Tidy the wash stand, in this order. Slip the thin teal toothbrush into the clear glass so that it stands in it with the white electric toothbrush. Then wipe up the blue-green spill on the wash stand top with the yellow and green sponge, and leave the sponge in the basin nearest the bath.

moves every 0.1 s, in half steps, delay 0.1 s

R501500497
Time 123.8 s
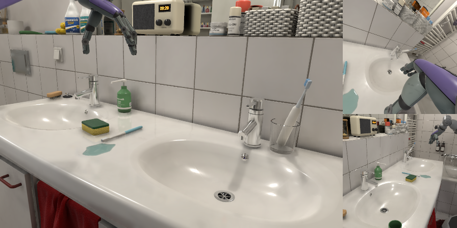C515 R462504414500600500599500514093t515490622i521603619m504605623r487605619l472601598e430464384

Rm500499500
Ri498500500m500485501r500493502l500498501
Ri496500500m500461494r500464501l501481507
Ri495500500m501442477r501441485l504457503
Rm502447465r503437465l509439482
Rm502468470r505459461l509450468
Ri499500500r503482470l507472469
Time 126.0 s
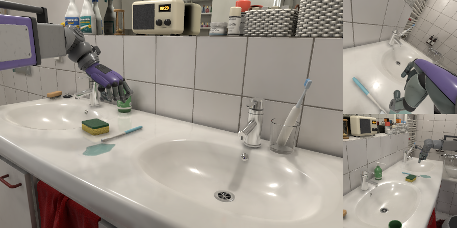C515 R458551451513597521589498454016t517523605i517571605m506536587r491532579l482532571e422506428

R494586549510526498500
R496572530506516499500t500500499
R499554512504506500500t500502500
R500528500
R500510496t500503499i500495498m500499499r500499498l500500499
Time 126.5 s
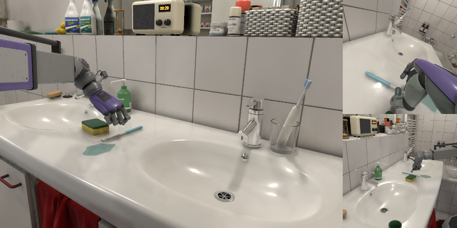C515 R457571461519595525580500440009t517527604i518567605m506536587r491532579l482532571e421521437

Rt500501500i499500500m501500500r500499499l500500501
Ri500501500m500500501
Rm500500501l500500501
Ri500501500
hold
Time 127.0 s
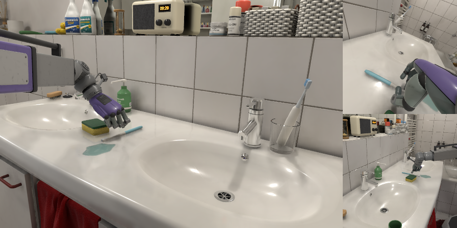C515 R457571461519595525580500440008t517529604i518567605m506536587r491531578l481532571e421521437

hold
R501498497
hold
hold
R501502497
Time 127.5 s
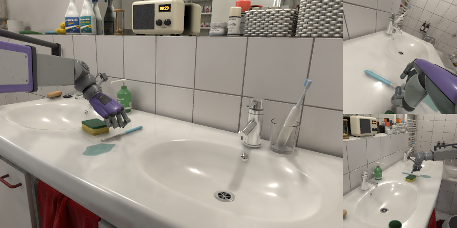C515 R457571461519595525580500440008t517529604i518567605m506536587r491531578l481532571e421521437

R498514496
R497526493
R497528493
R499528494
R501524497
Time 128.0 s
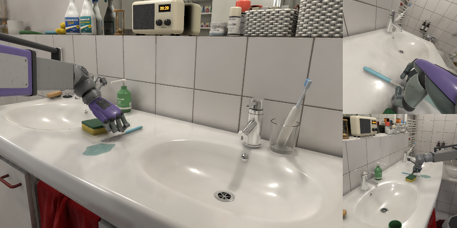C515 R457576460519595525580500440008t517529604i518567605m506536587r491531578l481532571e421526436

R502520499
R501512497
hold
R499500498
hold
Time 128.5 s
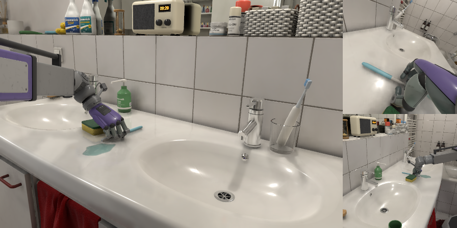C515 R457580460519595525580500440007t517529604i518566605m506536587r491531578l481532571e421528436

hold
R502504499
R502506499
Ri499501501
R499506498
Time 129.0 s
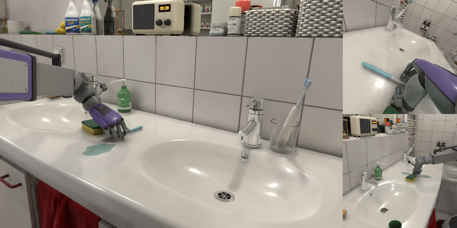C515 R457580460519595525580500440007t518529604i518566604m506536587r491531578l481532571e421529436

hold
Ri499501502
Rt500501500i500500501
R502504499t500505500i501496500
hold
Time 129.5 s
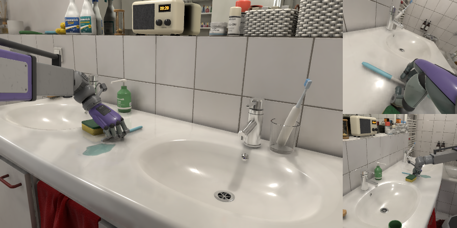C515 R457580460519595525580500440007t518529604i518566604m506536587r491531578l481532571e421529436

R500502500i500496500
Ri500496500
R501502497i500496500
Rt499502501i500496500
Rt499503500i500496499
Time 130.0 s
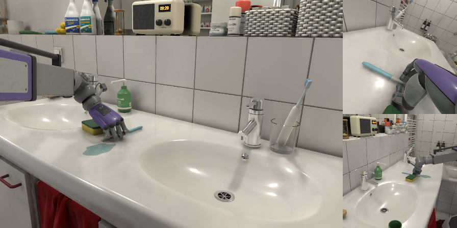C515 R456580460519595525580500440000t518534603i519560604m506536587r491531578l481532571e421529436

Rt500504501i501496499
Ri501495499
Rt500501501i500499500
Rt500501499i500498499m500500498r500500498l501500499
R502502499t500502498i501497497m500498496r500499496l502499496
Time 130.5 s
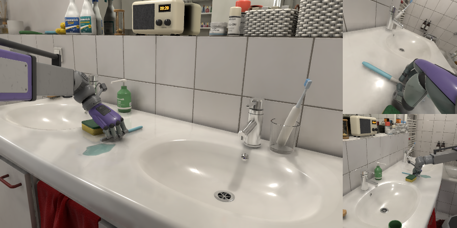C515 R456580460519595525580500440000t518537604i519556604m506536587r491531578l481532571e421529436

R502496499m500498496
R501490497t500503499i501496498m500498496r500499496l502499496
R501486497t499501499i500497499m500498496r500499496l501499496
R501482497m500499496r500499496l501500497
R500474500i500498499r500499496
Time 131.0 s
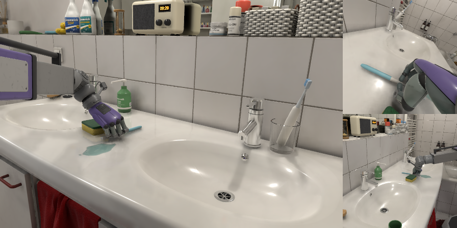C515 R457578460519595525580500440000t518538603i520556603m506533581r491530573l483531564e421526436

R500466500t500502499m500500498r500500497
R501466497
R501472497
R502484499
R500494500
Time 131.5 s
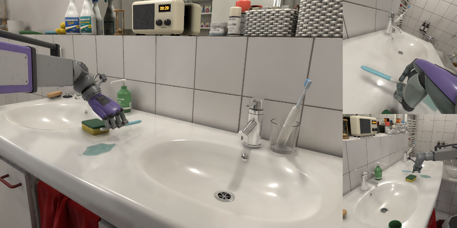C515 R457570460519595525580500440000t518538604i519556603m506533579r492530571l483531563e421520436

hold
hold
R516490491497498499500
R536478483493494499500
R560462472488490499500
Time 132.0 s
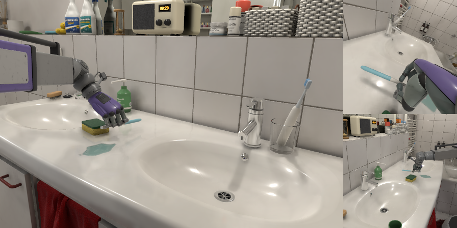C515 R459569459519595524581499441000t518538604i519556603m506533579r492530571l483531563e424519435

R579450466483486497500
R594440459482484495500
R601438456482484495500
R605432456480484494500
R604432459480484494500t501502498m500500499r500500498
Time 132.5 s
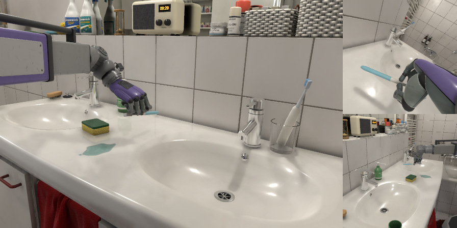C515 R481555449519598511588489453000t517538604i519556603m506533579r492530571l483531563e442507427

R604432459481486493500t501503498i501497498m500500498r500500497l501500500
R603434457481486491500t501504498i501496498m500500497r500500496l501500499
R602436458481486491500m500500497l501500498
R603434457479486492500m500500496r500499496
R603434457477486493500r500500496l500500499
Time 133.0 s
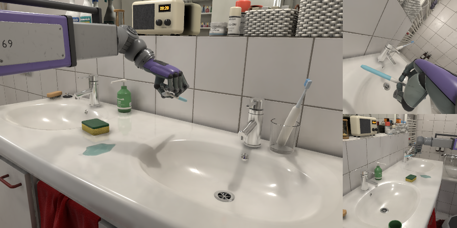C515 R509537438523597496592477469000t518538604i520556603m507533576r492529569l483531561e463495420

R605434456477486493500l500500499
R605438456474486492500
R606442458472484493500
R609444459470484492500
R612448462466482494500
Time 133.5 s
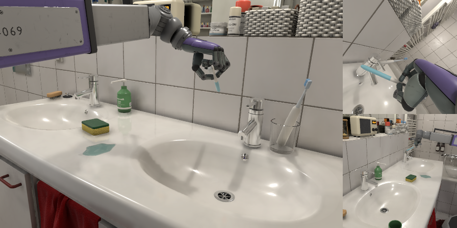C515 R538520426530593477594467489000t518538604i520556603m507533573r492529567l483531559e485484415

R616460469461478496500
R621472475455476499500
R620492489448472502500
R615512502444470504500
R601538518446468507500
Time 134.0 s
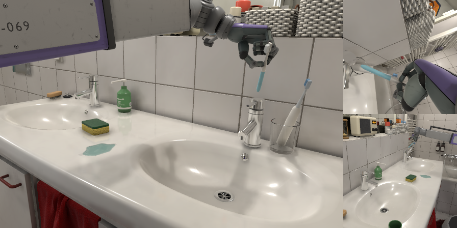C515 R569513419538577449593470523000t518538604i520556603m507533573r492529567l483531559e511484416

R582552526451470509500
R557548524463476506500
R534534517478484504500
R515520509488490503500
Rt501503498i500497499l501500501
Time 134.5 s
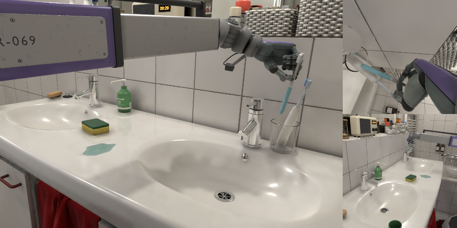C515 R586522423546559433587488548000t518538604i520556603m507533573r492529567l483531559e523494422

Ri500498499m500500502r499500500l501500503
R496498500502500499500m500500503r500500501
Rt500502498m500500504r500500502l501500504
R497502499
R499512498
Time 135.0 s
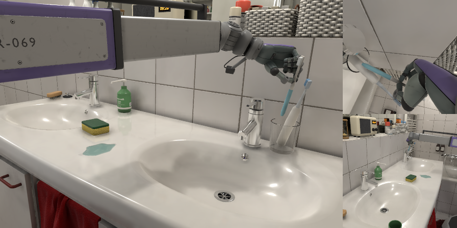C515 R586523424546559434586488549000t518538604i519556604m507533576r492529569l483530561e523495422

R498526501497500499500
R498540505
R496548511
R496548511
R496546511
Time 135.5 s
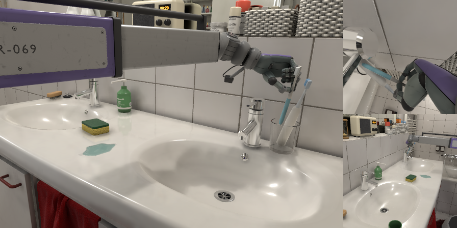C515 R586532426546558433586488549000t518538603i519556604m507533577r492529570l483530562e523504425

R497538508
R496530506
R497524503
R497518503
R499508503
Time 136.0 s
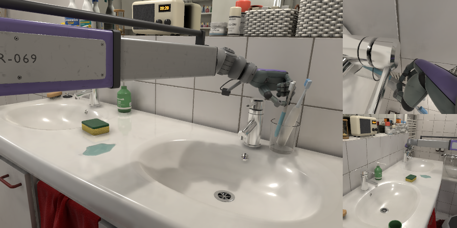C515 R586541428546558433586488550000t518538603i519556604m507533577r492529570l483530562e523511427

hold
hold
R498498496
hold
hold
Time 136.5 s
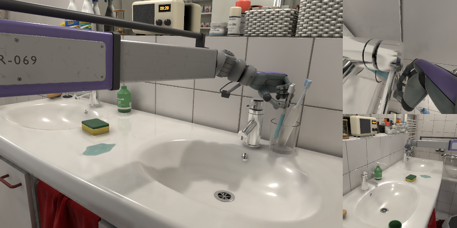C515 R586542428546558433586488550000t518538603i519556604m507533577r492529570l483530562e523512427

R497498497
hold
hold
hold
R499502498t500501499i500498499r499500500l500500501
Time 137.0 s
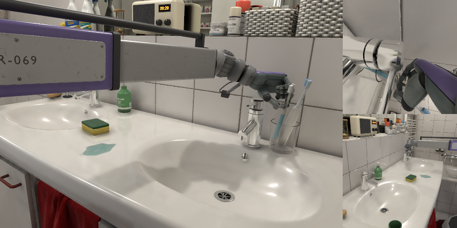C515 R585542428546558433586488550000t518538603i519556604m507533577r492529570l483530562e522512427

R499504498t501500500i500499500r500500499l500500499
Rt500499500i500501500r500500499l501500500
Rr501500500l501500500
Rt500498500i500501500
Rt500498500i500502500m500500501r500500501l500500501
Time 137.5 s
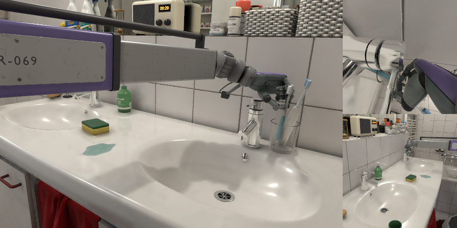C515 R586543428546558433586488550000t519537603i519557604m507533577r493529570l483530562e522512427

Rt499494500i499506501m500501503r499501503l499501504
Rt499496501r499501504l499501505
R494496501t499498500m500501503r499502504
R484488508m500501503r499501503l500500504
R474478514m500501503r499501503l500501503
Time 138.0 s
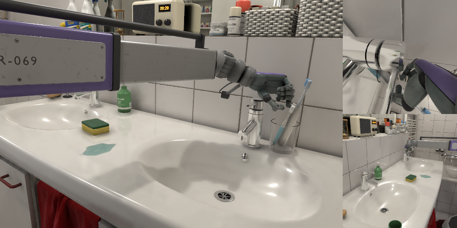C515 R585542429546558433586488549001t518532604i518563605m507534581r492531575l482531566e521511427

R466472522m500501503
R456466529m500501503r500500502l500501502
R441458538m500501503l500501502
R421464543503498503500m500501503
R400484537509496509500
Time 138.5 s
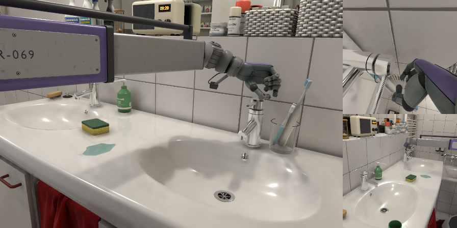C515 R573534437547558433586488550002t518533604i518563605m507536585r491531578l482532570e509504434

R384506531516496515500
R381518528516494517500
R380522526516494517500t500497500i499503500
R380522526518494516500t500493501i499506500
R380522526519494518500t500490501i499509500
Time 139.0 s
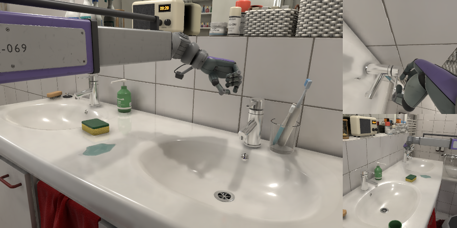C515 R543537446542572444584492553004t518531604i518564605m507536587r491531578l481532570e485501434

R380522526517494518500t499490502i499511500
R378522527517494518500t498489503i498511501
R379522529519494518500t498489506i498511506
R380524526519494518500t498488510i498511511
R384524525516494517500t499489512i499511514
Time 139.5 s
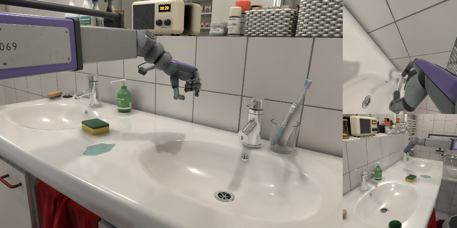C515 R511544454533585459582495557028t516515609i516581609m507536587r491531578l481532570e462501432

R382524526517494518500t499490511i500507511
R381522528517494518500t500489507i501506505
R381522528517494518500t501489504i501510500
R381524528519494518500t501488501i501512497
R382526526519494518500t501490500i500511497
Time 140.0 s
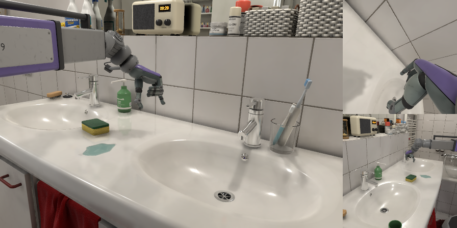C515 R479550462522594475579498561053t515498622i516595621m507536587r491531578l481532570e440502430

R382524526517494518500t499494499
R383524527517494518500t499497500
R383524527516494517500
R387522528518492516500
R398520523516494515500
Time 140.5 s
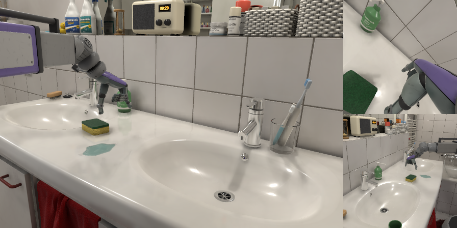C515 R447557471509599491576500565065t515490622i516603619m507536587r491531578l481532570e420506428

R418518518513496514500
R440514514509496511500
R466506507505498506500
R486502502503498503500
hold
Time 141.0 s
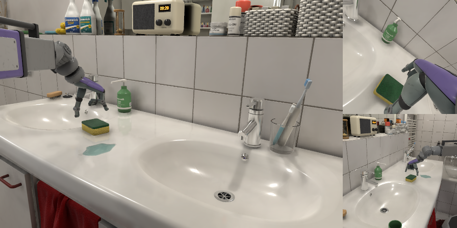C515 R430560475500600500574500568065t515490622i516603619m507536587r491531578l481532570e411509428

hold
hold
hold
hold
R504500498
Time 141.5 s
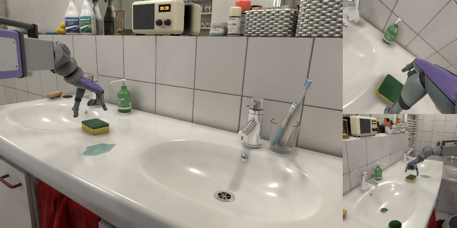C515 R430560475500600500573500568065t515490622i516603619m507536587r491531578l481532570e412509428

hold
hold
hold
hold
Ri502500500m499505508r500501504l501500501
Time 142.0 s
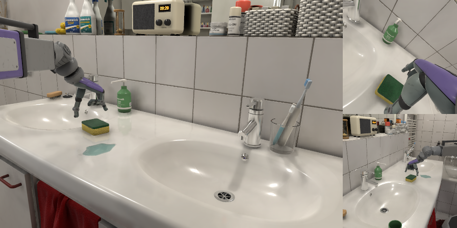C515 R430561475500600500573500568065t515490622i516603619m507536587r491531578l481532570e412509428

Ri504500500m498520526r498510523l500502511
Ri505500501m497550536r496531540l495520530
Rm498559528r497559538l490550533
Rm499549512r498560521l491565517
Ri501500500m500527501l493547503
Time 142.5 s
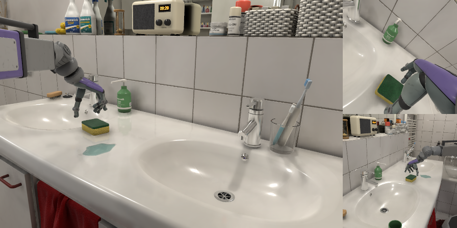C515 R430561475500600500573500568090t515490622i521604619m504587624r488571621l475561604e412509428

Rm500511499r500520497l499523495
Rr500511497l500509496
R502504499t500503500i500497501m500497500r500502498l501501500
R504516498t500507500i500494502m500493500r500496499l500497502
R504530498t500510500i500491503m500489500r500490500l500493503
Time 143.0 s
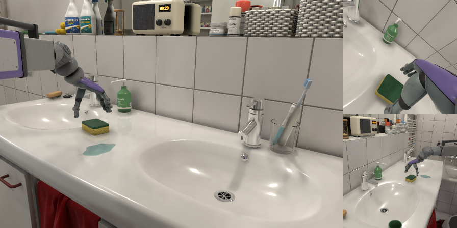C515 R430561475500600500573500568093t515491622i521602619m504603623r487603619l472598600e412510428

R503540497500498500500t500511500i500490503m500489500r500489500l500491504
R505542496500496500500t500511500i500490502m500489500r500489500l501491503
R505536496t500511500i500489502m500489500r500489500
R504524498t500510500i500491501m500496500r500495500l500498501
Rm500496499r500495500
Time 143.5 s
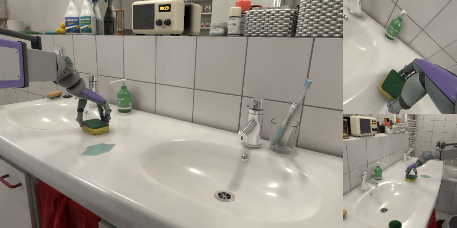C515 R431571475500600500572500569064t515508622i521587623m504586623r487586619l472586605e413518427

R501502497t500499500m500497500
Rt500500499l500497501
Rt500502500
Rr500497500l501496501
Rt500511499i500496500m500497499r500495500l501496501
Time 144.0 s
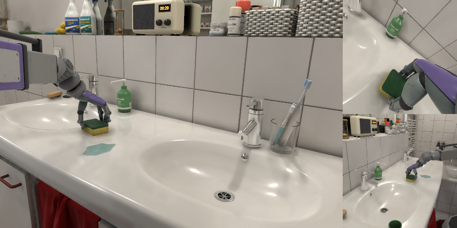C515 R431572475500600500572500569060t515509622i521584623m504583623r487584619l472584606e413518427

Rt501518498i500491500m500494499r500495500l500496501
R501494497t501519497i500490500m500493499r500495500l500496501
R502478499t501516497i500491499r500496500
R508466490500506500500t500513497i500492499m500494499r500496500l500497500
R523464469500516500500t500512497i500492499r500495500l500497500
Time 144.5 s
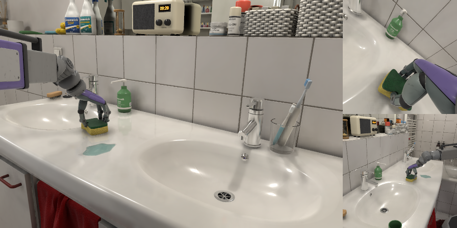C515 R431569475500600500572500569043t516521621i521578623m504579623r487579620l472579607e413515427

R543476445500530500500t500512497i500491499m500494499r500494500l500496501
R564492424500544500500t500513497i500490499m501492499r500493500l500496501
R574502411500554500500t500508499i500493500m500494500r500494500l500496501
R577504405500556500500t499505500i500495500r500494500l500496500
R575504409500554500500t499503500i500497500r500495499l500496500
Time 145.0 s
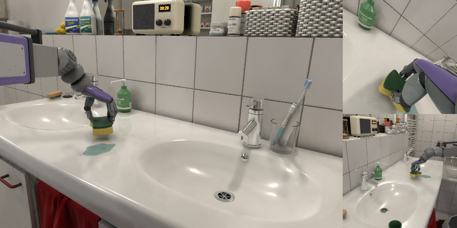C515 R445565457500600500592500540035t517524621i521574623m504574622r487573620l472573608e421513416

R566506419497548499500t499503500r500495499l500497500
R553504434497540499500t499503500i500497500l500498500
R540504453499528498500i500498500
R524502471499516498500t499504499
Rr501496500l500499500
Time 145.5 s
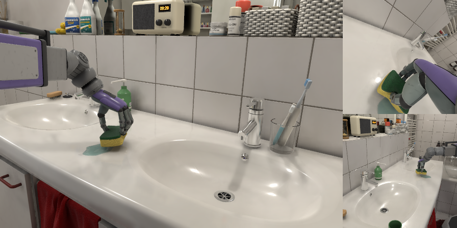C515 R460566440500600501600500506041t516518623i521574623m503573623r487570620l472569608e428514409

Rt499505499
hold
Rt500506499
R498506496i500498500
R494520496
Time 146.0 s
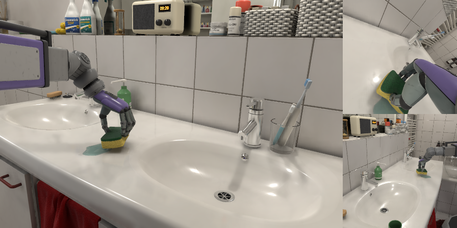C515 R460566439500600500600500504043t516516623i521574623m503573623r488569620l472569608e428514409

R486528498t499506499
R475528498
R463520497
R452510496
R446506496
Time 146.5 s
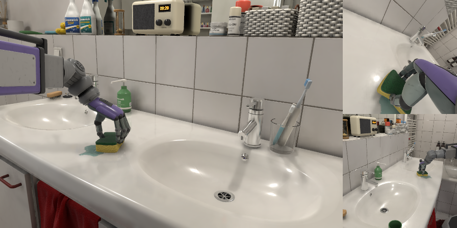C515 R454572439501600500600499504043t516516622i521575623m503573623r488569620l472569608e422519409

R442504498
R444502493
R446502487
R458502475
R476502458
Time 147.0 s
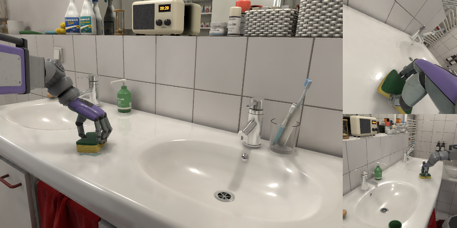C515 R440572437501600500600499504043t516516622i521575623m503573623r488569620l472569608e411519406

R500502452
R523504459
R543504474
R553502487
R557502496
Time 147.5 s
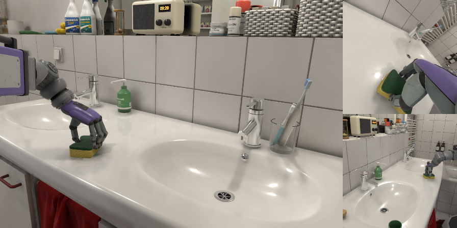C515 R444572429500600500600500504044t517514622i521575623m503573623r488569620l472569608e416518398

R559502499
R557502500
R551502501
R535502499
R519502498
